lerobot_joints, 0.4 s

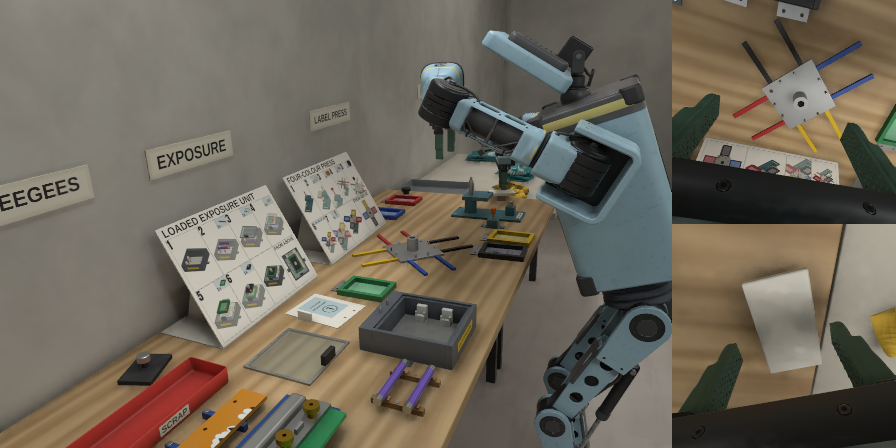R joints 96 90 -87 85 -89 80 -22, 368 -646 66, -1 -1 -100, 28 -96 0, 80. L joints 135 4 -90 82 -65 95 -100, 429 -52 310, 0 0 -100, 0 100 0, 110. Torso joints 460. Base. Camera -20 1478 609, 46 -83 -31, -88 -46 -6
{"right_j1.pos": 95.9, "right_j2.pos": 90.1, "right_j3.pos": -87.2, "right_j4.pos": 84.6, "right_j5.pos": -89.4, "right_j6.pos": 79.7, "right_j7.pos": -22.0, "right_grip.pos": 73, "left_j1.pos": 135.1, "left_j2.pos": 3.7, "left_j3.pos": -90.2, "left_j4.pos": 82.3, "left_j5.pos": -65.2, "left_j6.pos": 94.6, "left_j7.pos": -100.3, "left_grip.pos": 100, "t1.pos": 460.3, "forward.pos": 0.0, "left.pos": 0.0, "turn_left.pos": 0.0}

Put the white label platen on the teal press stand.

{"right_j1.pos": 95.2, "right_j2.pos": 89.3, "right_j3.pos": -87.6, "right_j4.pos": 83.5, "right_j5.pos": -89.4, "right_j6.pos": 78.2, "right_j7.pos": -22.3, "right_grip.pos": 73, "left_j1.pos": 135.0, "left_j2.pos": 3.7, "left_j3.pos": -90.2, "left_j4.pos": 82.3, "left_j5.pos": -65.1, "left_j6.pos": 94.6, "left_j7.pos": -100.4, "left_grip.pos": 100, "t1.pos": 460.3, "forward.pos": -0.1, "left.pos": 0.1, "turn_left.pos": 0.0}
